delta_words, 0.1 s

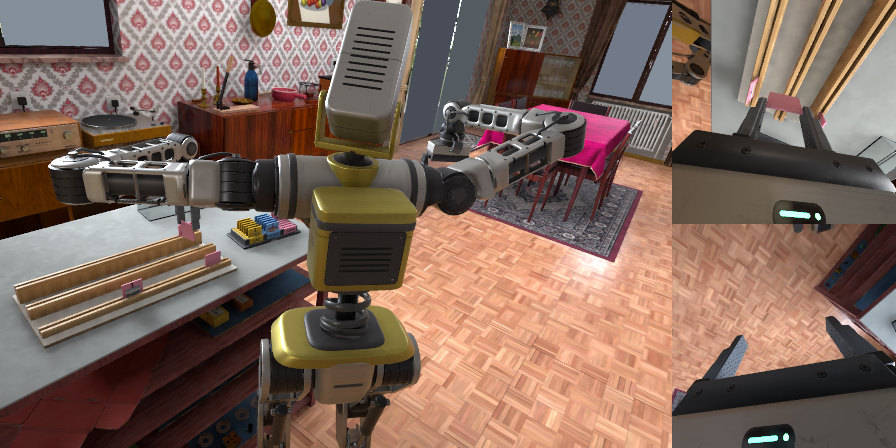R 352 414 1164, 0 100 0, -98 0 -19, 110. L -343 545 1024, 4 100 -3, -83 5 55, 47. Base. Camera 684, 5 44 89, 99 -10 0

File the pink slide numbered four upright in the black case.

R right 0 L right 18 away 23 cw 9 close 5 B500500500
